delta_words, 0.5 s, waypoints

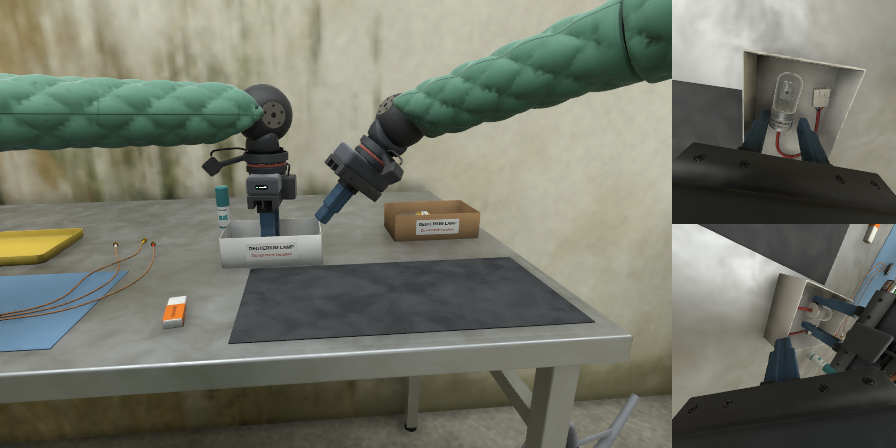R -25 195 692, -64 76 -5, -62 -56 -55, 0. L -112 228 646, 0 100 0, 0 0 100, 39. Camera 1033, 0 29 96, 100 2 0

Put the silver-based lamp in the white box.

R right 3 up 39 near 1 tipaway 0 open 30 L left 3 up 76 near 3 tipaway 0 open 19
